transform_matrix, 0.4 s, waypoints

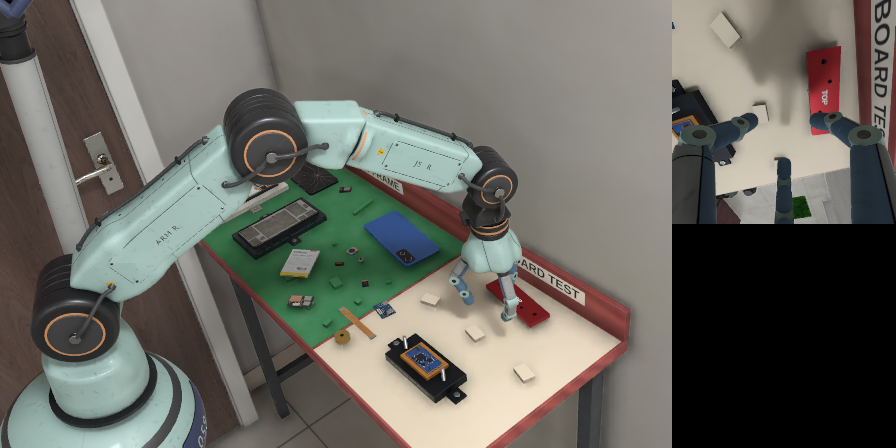R 599 92 75, 0 0 -100, 95 -30 0, 67, tips 0 -41 146, 36 21 147, -36 21 146. Base. Camera 400 -815 959, -3 81 -59, 98 -9 -18
matrix: 0.300 0.954 -0.002 0.599 0.954 -0.300 0.005 0.092 0.004 -0.003 -1.000 0.075; gripper: 0.067; thumb: 0.000 -0.041 0.146; index: 0.036 0.021 0.147; middle: -0.036 0.021 0.146
base: 0.000 0.000 0.000

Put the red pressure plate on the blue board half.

matrix: -0.298 0.954 0.027 0.660 0.954 0.298 0.011 0.118 0.002 0.029 -1.000 0.056; gripper: 0.068; thumb: 0.000 -0.042 0.146; index: 0.037 0.021 0.147
base: -0.001 0.000 0.000
